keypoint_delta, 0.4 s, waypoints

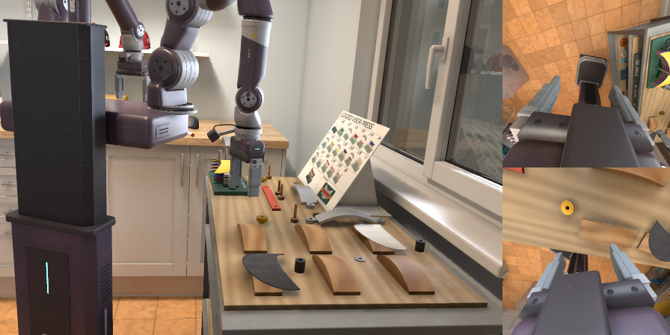R 2 324 1123, 0 100 1, 49 1 -87, 86. L -405 165 1621, 0 100 0, 95 0 -30, 94. Base. Camera 455, 1 24 97, 100 -6 0

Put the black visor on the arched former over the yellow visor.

R518512397467502467536499528 L500500499500499500500499500 B500500500
